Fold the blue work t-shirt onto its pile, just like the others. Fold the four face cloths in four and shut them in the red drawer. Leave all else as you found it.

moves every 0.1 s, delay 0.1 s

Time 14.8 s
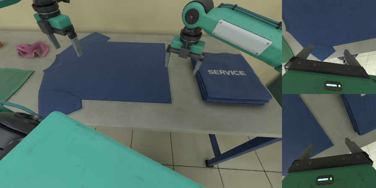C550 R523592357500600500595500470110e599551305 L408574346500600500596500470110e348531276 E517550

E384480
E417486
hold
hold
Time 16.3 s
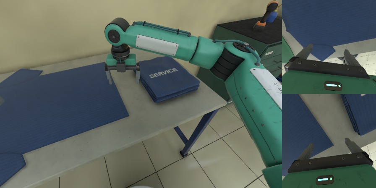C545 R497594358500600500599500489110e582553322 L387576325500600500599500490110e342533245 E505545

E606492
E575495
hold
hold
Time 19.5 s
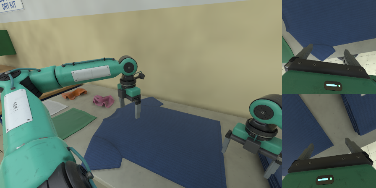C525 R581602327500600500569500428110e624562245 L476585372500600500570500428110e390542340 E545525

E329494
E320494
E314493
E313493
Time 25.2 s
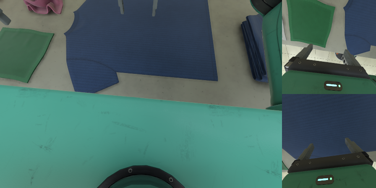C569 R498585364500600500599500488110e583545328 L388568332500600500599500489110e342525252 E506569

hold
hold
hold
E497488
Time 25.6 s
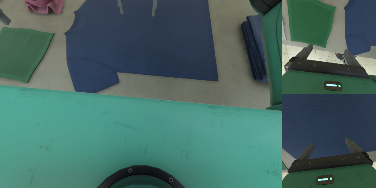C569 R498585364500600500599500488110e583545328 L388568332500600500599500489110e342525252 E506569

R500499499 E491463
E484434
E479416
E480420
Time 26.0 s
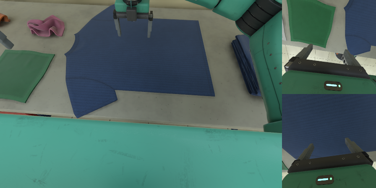C557 R491589360500600500600500494110e578549328 L383572322500600500600500494110e341529240 E503557

E486445
hold
hold
hold
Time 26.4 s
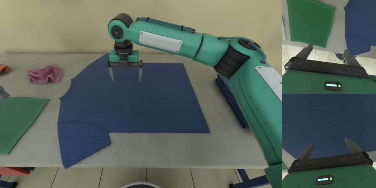C546 R485593357500600500600500498110e573553330 L378576314500600500600500499110e341533230 E500546

hold
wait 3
R501496499e498498500 L501496499e500497502
R501491499e498492500 L501490499e500491502
R501484499e498485500 L501484498e500485501
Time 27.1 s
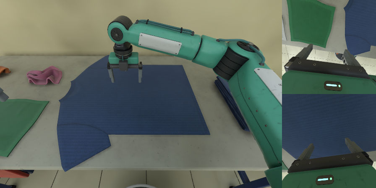C546 R485593357500600500600500499110e573553330 L378576314500600500600500499110e341533230 E500546

R501478498e498481500 L501478498e500480501
R501473498e498478500 L501473498e501476501
R501474499e498478500 L500473499e501476502
R501477499e498479500 L501477499e500478502
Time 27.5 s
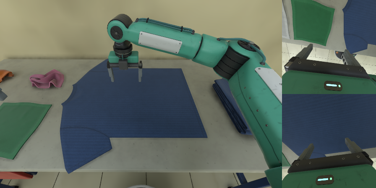C546 R485592357500600500600500499110e572552330 L378574314499600500600501499110e341532230 E500546

R501479499e498480500 L501479499e500479502
R501480499e498481500 L501480499e500480501
R501480499e498482500 L501481498e500481501
R501479499e498481500 L501479498e500480501
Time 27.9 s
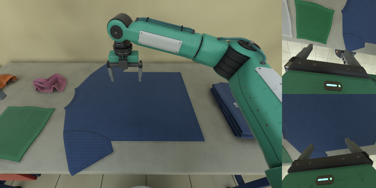C546 R485592357500600500600500499110e573552330 L378574314500600500600500499110e341532230 E500546

R501479499e498481500 L501479499e500480502
R501481499e498482500 L501480499e500481502
R501481499e498482500 L501482499e500482502
R501482499e498483500 L501482498e500482501
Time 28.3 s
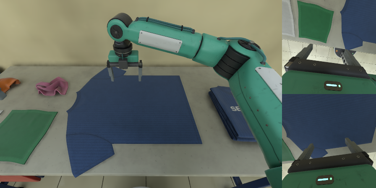C546 R485591357500600500600500499110e572551330 L378574314500600500600500499110e341532230 E500546

R501482499e498483500 L501482498e500482501
R501482499e498484500 L501481498e500482502
R501480499e498482500 L501480499e500481502
R501481499e498482500 L501481499e500481502
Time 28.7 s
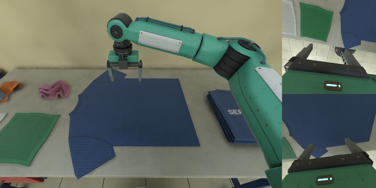C546 R485592357500600500600500499110e572553330 L378574314500600500600500499110e341533230 E500546

R501482499e499483500 L501482498e500481502
R501483498e499483500 L501483498e499482501
R502486498e499484500 L501486498e499484502
R502492499 L501491499
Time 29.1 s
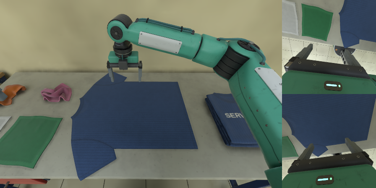C546 R484593357500600500600500499110e573553330 L378575314500600500600500499110e341534230 E500546

hold
hold
hold
hold
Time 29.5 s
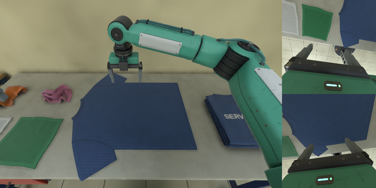C546 R485593357500600500600500499110e573552330 L378575314500600500600500499110e341533230 E500546

hold
L501500498
L501504497500499500500
L501512496499498500500
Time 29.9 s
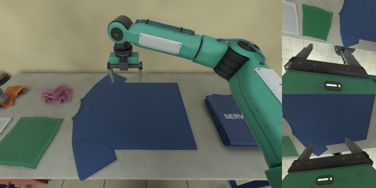C546 R485593357500600500600500499110e573552330 L378576314500600500600500499110e341533230 E500546

L502520495499497500500e496513501
L504528495498496500500e494520503
L507536494498495500500e494526505
L511543493498495500500e494532506
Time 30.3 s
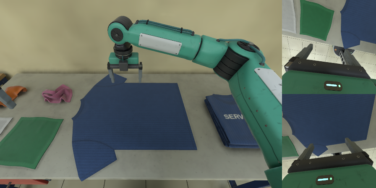C546 R485594357500600500600500499110e573553330 L379588313500600497600500505110e339541230 E500546

L517546493498496500500e494536509
L523547493498497500500e495539514
L530548493498498500500e497539518
L536547492e499539521
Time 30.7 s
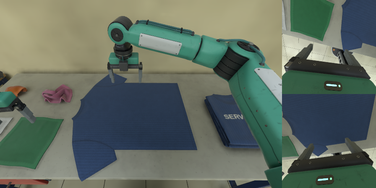C546 R485594357500600500600500499110e573553330 L386606310500600495599500510110e338551233 E500546

L540543492e501538524
L544538492501502500500e503534527
L545533492502504500500e506529530
L545528490502504500500e506526529
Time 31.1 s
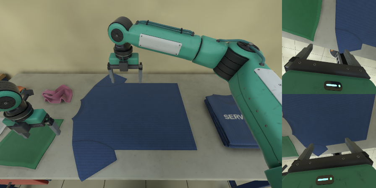C546 R485594357500600500600500499110e573553330 L405626307500600495600501508110e339569245 E500546

L542523489502504500500e507521528
L537518489502505500500e507517526
L532513490502504500500e507513524
L526509491502503499500e506510518
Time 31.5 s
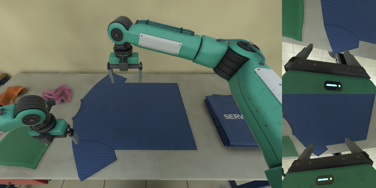C546 R485594357500600500600500499110e573553330 L419634303499600498600501502110e341575254 E500546

L520506493502503499500e505506514
L513504494e503502510
Le503501506
hold
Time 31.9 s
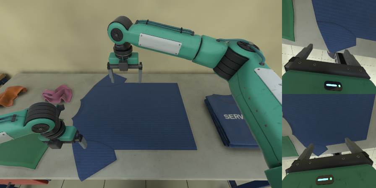C546 R484594357500600500600500499110e573553330 L426637301500600500600500499110e343578260 E500546

L501499499
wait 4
L501498498
hold
hold
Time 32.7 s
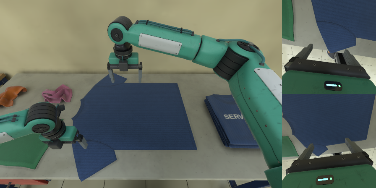C546 R485594357500600500600500499110e573553330 L426637301500600500600500499110e343578260 E500546

hold
R518511489500500500495 L502501499500501500495
R535523480500500500490 L503503498500501500490
R544529476 L504504497
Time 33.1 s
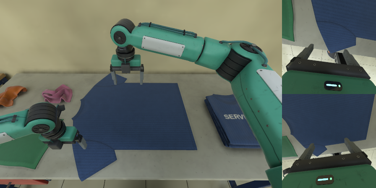C546 R491599353500600500600499499100e581556329 L427637301500600500600499498100e344578260 E500546

R543527476500500500495 L504504497500500501495
R540527476 L503505497
R538527477500500500495 L502506497500500500495
R537526479e538514485 L503507496
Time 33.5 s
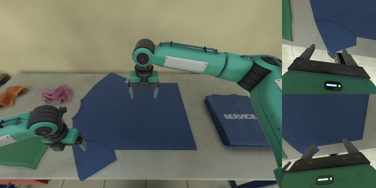C546 R507610344500600500600500499090e598564324 L427640300500600500600500498090e343580261 E500546

R537526479499500500495e535513484 L504507496501500500495
R535525480e534512483 L504506496
R534525481500500500495 L504506496500500500495
R533524481 L504507495
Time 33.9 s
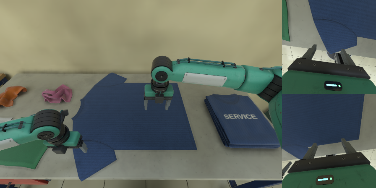C546 R522621336500600500600500499080e613568316 L428643299500600500600500498080e344581261 E500546

R532524482500500500495 L504508495500500500495
R530523483 L505508495
R529523483500500500495 L505508495500500500495
R528523484 L504508495
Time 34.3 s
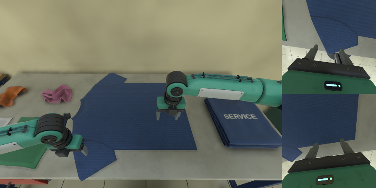C546 R534631329500600500600500499070e625574307 L430646297500600500600500498070e344584262 E500546

R527522485500500500495 L504509494500500500495
R526522485 L505509494
R525521486500500500495 L505509494500500501495
R523521487 L504509495
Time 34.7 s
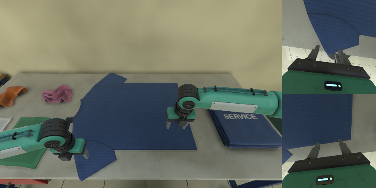C546 R545641323500600500600500499060e634577298 L431650295500600500600500498060e345586263 E500546

R522520488500500500495e516503481 L504509494500500500495
R521520488e513501483 L505509494
R520520488500500500495e513504482 L505509494500500500495
R518520489e511506483 L505510494
